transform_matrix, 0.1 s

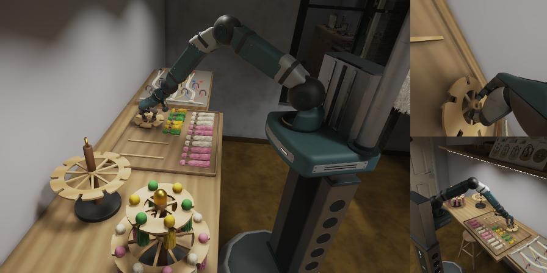R 561 -463 42, -10 -36 -93, 96 -28 0, 10, tips 15 29 124, 15 64 125, 6 44 65. Base. Camera 568 741 658, -20 -83 -51, -98 20 6
matrix: 0.257 0.961 -0.100 0.561 0.892 -0.276 -0.358 -0.463 -0.372 0.002 -0.928 0.042; gripper: 0.010; thumb: 0.015 0.029 0.124; index: 0.015 0.064 0.125; middle: 0.006 0.044 0.065
base: 0.000 0.000 0.000

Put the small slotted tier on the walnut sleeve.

matrix: 0.224 0.971 -0.087 0.568 0.901 -0.241 -0.361 -0.436 -0.372 0.002 -0.928 0.071; gripper: 0.000; thumb: 0.016 0.043 0.120; index: 0.018 0.050 0.120; middle: 0.006 0.045 0.063
